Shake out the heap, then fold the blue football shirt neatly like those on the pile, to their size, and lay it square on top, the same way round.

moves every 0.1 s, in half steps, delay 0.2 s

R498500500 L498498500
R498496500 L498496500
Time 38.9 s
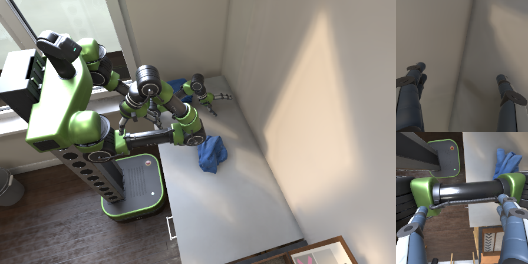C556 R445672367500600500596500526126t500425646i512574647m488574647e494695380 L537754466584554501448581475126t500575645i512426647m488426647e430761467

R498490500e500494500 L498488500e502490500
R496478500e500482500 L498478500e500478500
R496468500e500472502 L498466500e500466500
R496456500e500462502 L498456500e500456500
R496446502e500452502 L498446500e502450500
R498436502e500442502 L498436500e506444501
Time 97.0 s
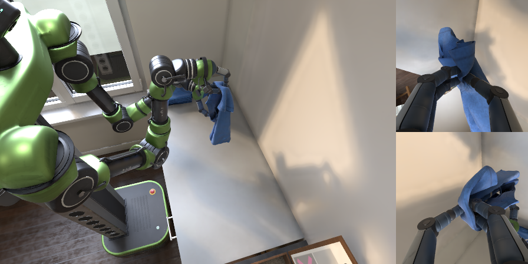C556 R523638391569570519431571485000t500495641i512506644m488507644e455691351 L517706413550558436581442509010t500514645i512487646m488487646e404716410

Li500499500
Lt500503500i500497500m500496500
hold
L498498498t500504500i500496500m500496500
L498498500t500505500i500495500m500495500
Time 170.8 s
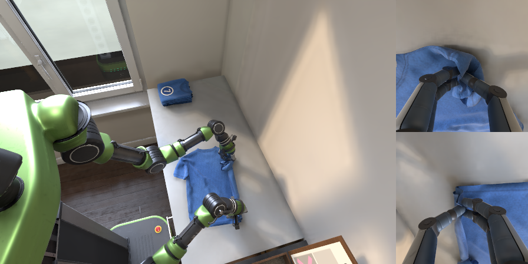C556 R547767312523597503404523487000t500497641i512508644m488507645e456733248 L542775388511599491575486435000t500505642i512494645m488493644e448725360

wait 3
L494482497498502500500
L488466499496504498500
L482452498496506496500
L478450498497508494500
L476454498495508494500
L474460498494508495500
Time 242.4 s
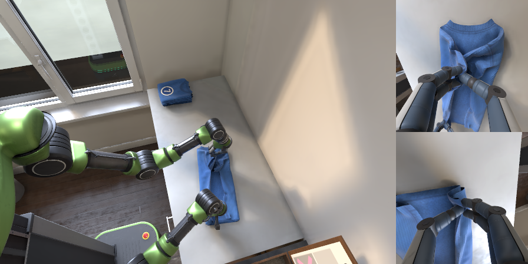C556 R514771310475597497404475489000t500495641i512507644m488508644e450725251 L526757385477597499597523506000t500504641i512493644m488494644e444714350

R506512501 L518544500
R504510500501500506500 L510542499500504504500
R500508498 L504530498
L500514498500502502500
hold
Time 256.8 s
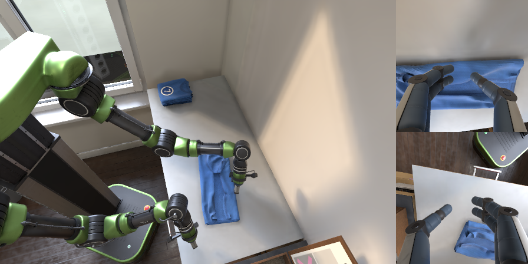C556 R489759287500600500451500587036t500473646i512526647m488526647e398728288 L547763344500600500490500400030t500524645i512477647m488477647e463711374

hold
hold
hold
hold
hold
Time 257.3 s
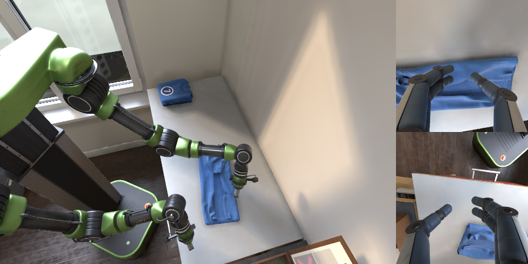C556 R488759286500600500453500588036t500473646i512526647m488526647e397728290 L547763341500600500487500401030t500524645i512477647m488477647e464711375

R513500513506504495500 L496498480502498500500t500501500i500499500m500499500
R530504523513508487500i500501500m500501500 L494500455504494500500t500502500i500498500m500498500
R544508530516512483500 L493500437504492498500
R547508532518514481500t500499500 L494500433506492499500t500502500i500498500m500498500
R547508534518514481500 L494500435506492499500
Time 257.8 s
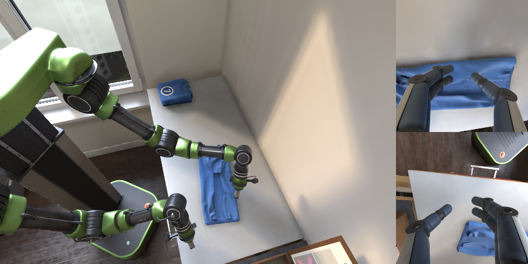C556 R491760289504600504456498590037t500473646i512527647m488526647e399727290 L546763338500600501489501401033t500526645i512476647m488476647e464710372

R547506536518514481500i500501500m500501500 L494498435504492498500t500502500i500498500m500498500
R545508536518512481500 L494498435504490498500
R545506536518512481500t500499500 L493500437504490498500t500502500i500498500m500498500
R543510534520514482500 L493504439504492498500
R541512532518514481500 L495506441504492498500
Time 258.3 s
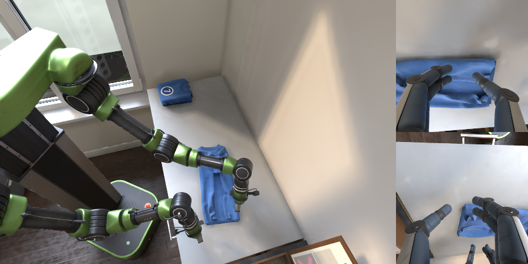C556 R501761296517598515464492593038t500472646i512527647m488527647e402726291 L546763325500600505495505400037t500528646i512474647m488474647e464709366

R536520527513508487500 L496512449
R530524525507504493500 L498518458
R524530520 L499526464
R519532518 L501526470500500500500
R511524511 L498520480
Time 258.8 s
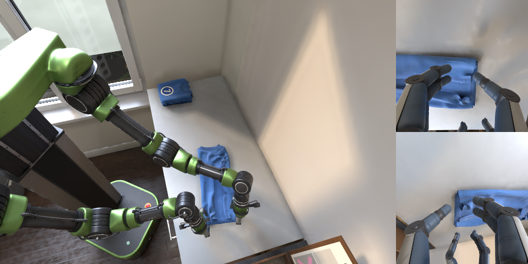C556 R511766303528593524470485594039t500471646i512528647m488527647e406724293 L545766312500600508500508400040t500529646i512472647m488472647e465704359

hold
hold
hold
hold
hold
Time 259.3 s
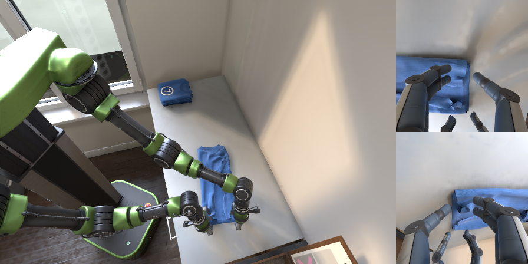C556 R513770305529593524470485594039t500471646i512528647m488527647e407723293 L546770309500600508500508400040t500529646i512472647m488472647e466703357

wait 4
R496508498 L498508500
R496518496 L498520500
R496526496 L498528500
R498526496 L498528500502500498500
R498518498 L498518500
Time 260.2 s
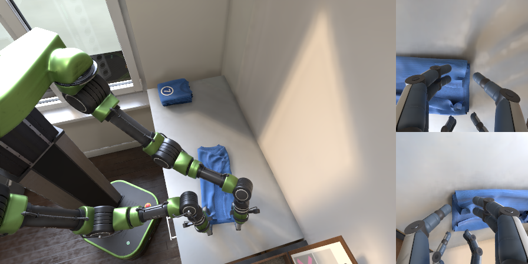C556 R513772305528593524470485594039t500471646i512528647m488527647e407723293 L546772309500600508500508400040t500529646i512472647m488472647e467702357

L496508498
hold
L496498500
Li500500499
hold
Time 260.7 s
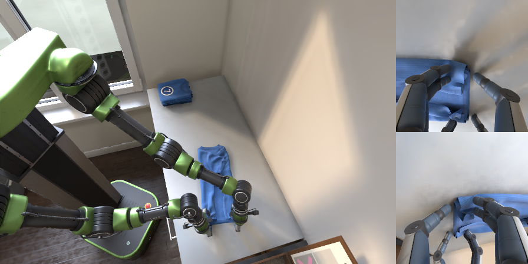C556 R513775305529593524470485594039t500471646i512528647m488527647e406723293 L546775309500600509500509400040t500529646i512472647m488472647e467701356

hold
R500500500 L496502502
R500502500 L496504502
R500502500 L496506502
R498502500 L498504500
Lm500499499
hold
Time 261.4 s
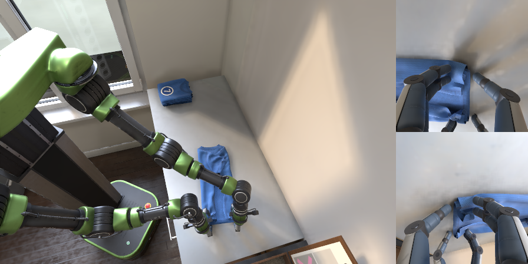C556 R513775305529593524470485594039t500471646i512528647m488527647e407723293 L546776309501600508500508400039t500529645i512472646m488472647e468701356

L496504502
R500502500
L496504502
Rt500499500
R498502502
Lt500502501
Rt500499500
hold
L496504502500500500500
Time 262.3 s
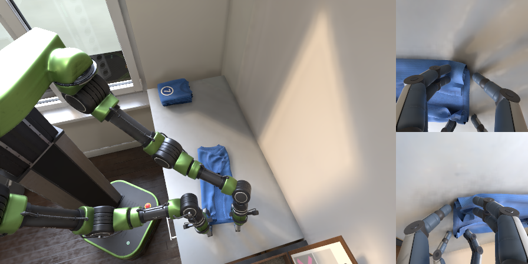C556 R513775305529593523470486594040t500471645i512528647m488527647e407723293 L546776309501600508500508400039t500528645i512472646m488472646e468700356

R498504500498502500500 L496506502496500502500
R498504500494502499500 L496506504494500501500
R498504502494502499500 L496506502494500501500t500503501
Ri500499500m500498499 L496504502t500500501i500502500m500503500
Rt500503499i500497499m500496499 L496504502t500496499m500502500
R498502502502500500500t500508498i500493498m500493498 L496504504t500491497i500506499m500506499
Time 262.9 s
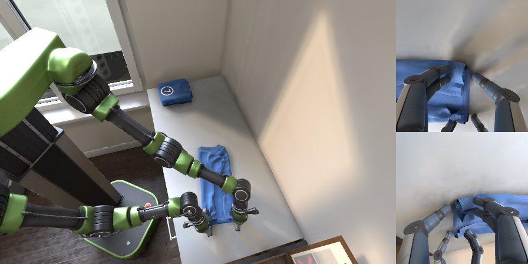C556 R513776305529593520471489595040t500471645i512528647m488527647e407723294 L546776309500600504500504400039t500528646i512472646m488472646e468701357

Rt500515496i500489497m500489497 Lt500484495i500511498m500511498
R498500504504500502500t500515496i500488497m500488497 L496502504502500500500t500479492i500517495m500517496
R498500504504498502500t500515495i500488497m500488497 L496502504t500483494i500516496m500515496
R498500502504498500500t500511497i500490498m500490498 L496502504t500488496i500512497m500512497
R498500502504498500500i500492499m500492499 L496500504502500500500t500495500i500507499m500507499
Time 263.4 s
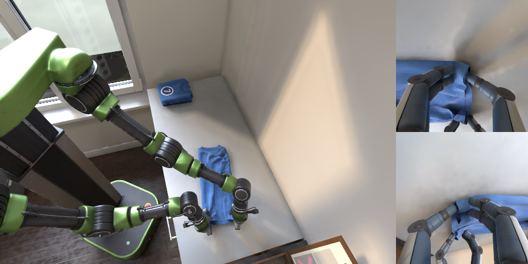C556 R513776305529593521471488595017t500484642i512518644m488517644e407723294 L546777310500600505500505400014t500513641i512482644m488481644e468701358

R498502502506498501500t500503500 L496500504t500497501i500505500m500505500
R498502504506498501500t500501501 L496502504i500504500
R500504504506498503500t500501501i500498500m500498500 L497504506502500500500i500504499m500505499
R500506504506498503500t500501501 Li500504499m500505499
R500506504508498503500t500503500i500497500m500496500 L495504506504500500500t500494498i500506499m500506499
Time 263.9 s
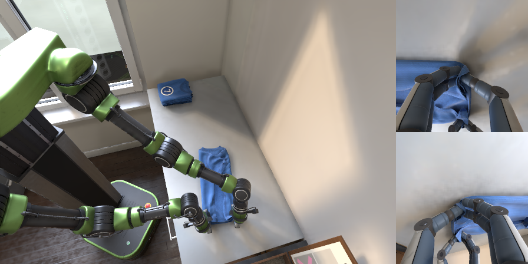C556 R513777306528593525469484594000t500493640i512508643m488507643e407723293 L546777310500600506500506400000t500507641i512490644m488489643e468701357

R498504504t500507498i500494499m500493498 L495504508t500490496i500509497m500509497
R496504504506498501500t500509496i500493498m500491497 Lt500488495i500510496m500510496
R495504506t500511495i500491497m500490496 Li500510496m500511496
Rt500512494i500491497m500490495 L497504508t500488494i500511496
R495504506i500491497m500490495
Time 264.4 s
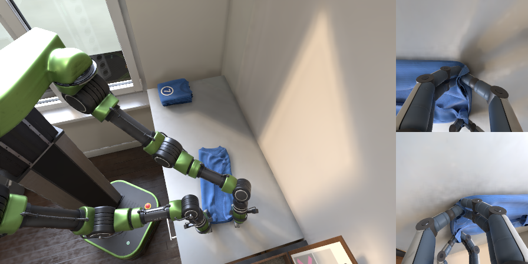C556 R513777307526592530468479592000t500494641i512506643m488505644e408722292 L546777311500600508500508400000t500506641i512491644m488490644e468701357

L495504508t500487494
Lm500511496
R498504504i500491497 L495506506
hold
Rt500513494 L496504504i500511495
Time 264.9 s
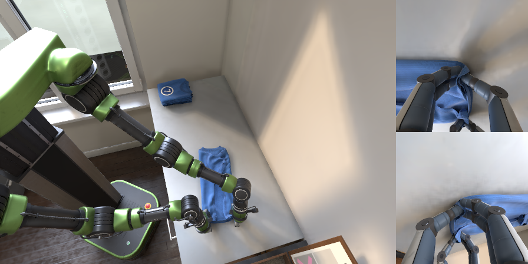C556 R513777308526592530468478592000t500494641i512505643m488505644e407722293 L546777312500600508500508400000t500506641i512491644m488490644e468701358

Rm500490496
hold
Rm500489495
R496504502i500490496
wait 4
R498502502 L498502504
R498492502 L498492504
R498480502 L498482504
R497470506 L495472506m500512495
R495466508t500509496i500494498m500493497 L495466510
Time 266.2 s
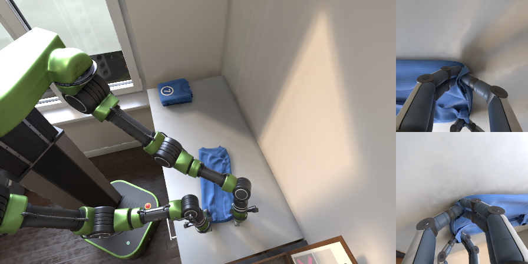C556 R513776308526592530468478592000t500494642i512505643m488505644e407723293 L546776312500600508500508400000t500506641i512491644m488490644e468702358

R495466512t500503499i500499500m500498499 L493466511t500487494i500512495
R495466512 L495464512
R497466512t500503499m500497499 L495466512
R497470510 L495468510m500513495
R497480506 L497478508t500487493
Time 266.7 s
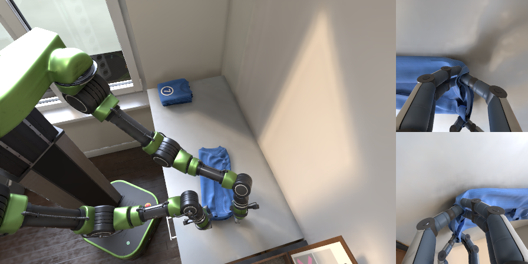C556 R513768310526592530468479592000t500493642i512506644m488505645e408722294 L545769314500600508500508400000t500505642i512491645m488490645e465705360

hold
Lt500486493
R498498500 Li500513495
hold
R498498500
Li500513494m500513494
hold
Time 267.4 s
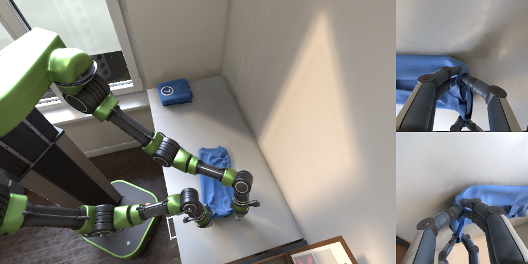C556 R513766311526592530468479592000t500493642i512506644m488505645e408722294 L545766315499600508500508400000t500505642i512492645m488491645e465706360

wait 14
R497482506496500498500 L498482504
R499468512494502495500 L497466510498500502500
R499456516493502493500 L499454514496500504500
R498454518495504492500 L499452516495498506500
R499452516493504491500 L501452516
R499454516493504491500 L501452516496500504500
R500452518493502493500 L501452514496500504500
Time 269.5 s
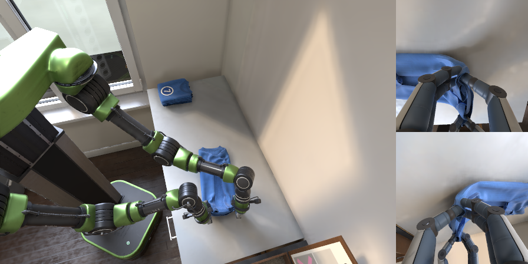C556 R513759314530592526469484594000t500493642i512506644m488505645e408722296 L546759318497600506500506400000t500505642i512492645m488491645e466706362

R499456516495502494500 L499454514496500504500
R499468512 L497468510
L497482506
R498494500
hold
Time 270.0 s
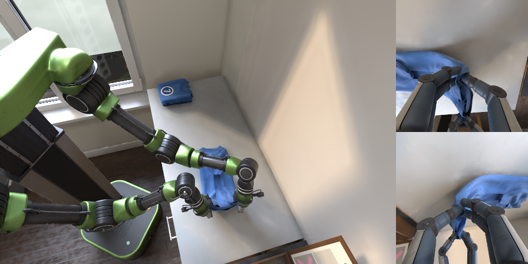C556 R513751317535591522470489595000t500493642i512506644m488505645e408721299 L546751320495600503500503400000t500505642i512492645m488491645e467705364

hold
hold
hold
B497505500
B491514500
B485525499
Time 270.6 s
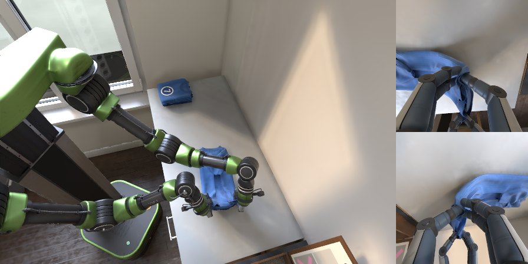C556 R514750317535591522470489595000t500493642i512506644m488505645e408721300 L546750321495600503500503400000t500505642i512492645m488491645e467705365

B480534499
B475542499
B471549500
B469553499
B468554499
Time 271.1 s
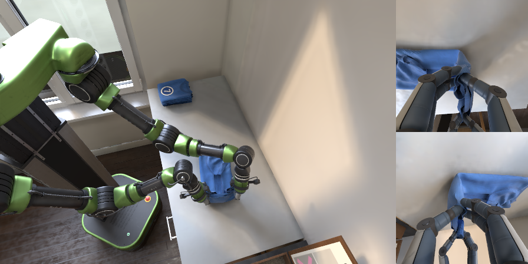C556 R510750336535591522470489595000t500493642i512506644m488505645e404721322 L543750340495600503500503400000t500505642i512492645m488491645e463705387

B467555499
B468553499
B470550499
B474544500
B478537500
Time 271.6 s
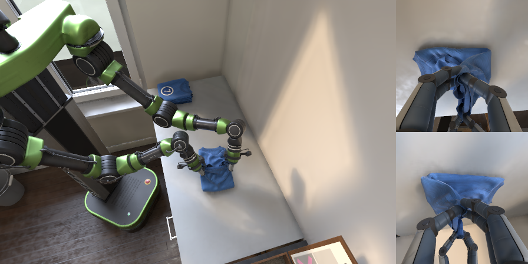C556 R505750370535591521470489595000t500493642i512506644m488505645e400721356 L538750374495600503500503400000t500505642i512492645m488491645e459705420

B483528500
B489519499
B495509499
hold
hold
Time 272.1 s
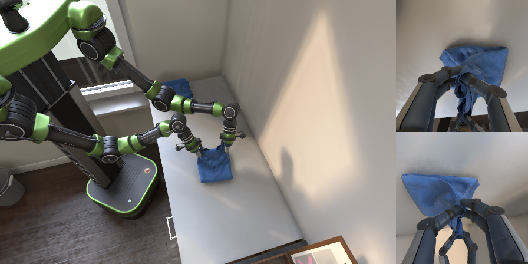C556 R503750389535591521471489595000t500493642i512506644m488505645e397721371 L535750392495600503500503400000t500505642i512492645m488491645e457705436

hold
hold
hold
hold
hold
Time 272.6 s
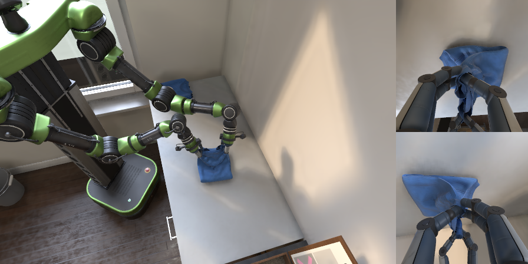C556 R503750388535591522471489595000t500493642i512506644m488505645e397721371 L535750392495600503500503400000t500505642i512492645m488491645e456705436

hold
R499510506496502496500 L499510506496500502500
R501520514493504493500 L503520516490498503500
R502530522489506491500 L504530524488498505500
R504530524489506491500 L506530527486498505500
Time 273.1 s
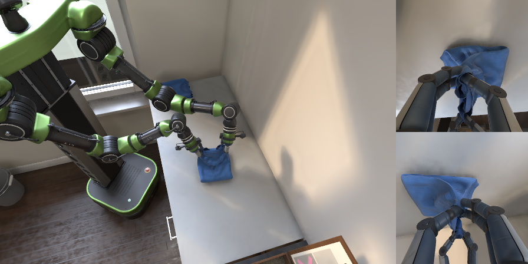C556 R503751389536591520471490595000t500493642i512506644m488505645e397721372 L535751392495600502500502400000t500505642i512492645m488491645e457705437

R504532522489506491500 L506532525486498505500
R504532522489506489500 L506532523486498503500
R502534520491504491500 L504534520488498503500
R500538518491504491500 L502536518488500503500
R501538516493504493500 L502536518490500503500
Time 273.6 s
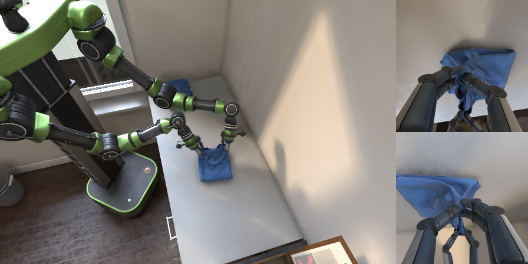C556 R504758394543590511475500597000t500493642i512506644m488505645e395721375 L537759397491599491501491400000t500505642i512492645m488491645e458705442

R501540516493504493500 L501538516490500503500
R503538516493504493500 L501538516490498501500
R501536514493504493500 L501536516492498501500
R499524510 L499524510
hold
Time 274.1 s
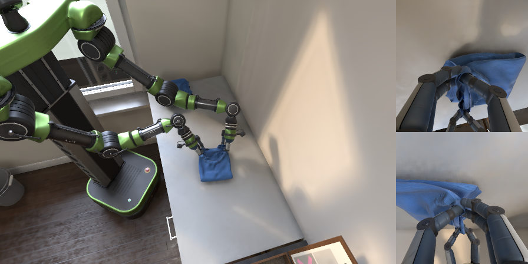C556 R505767397548588504478507597000t500493642i512506644m488505645e395721378 L538767401489598483502483401000t500505642i512492645m488491645e460704445

L498500502498500500500
R496500498 L496498500
hold
hold
hold
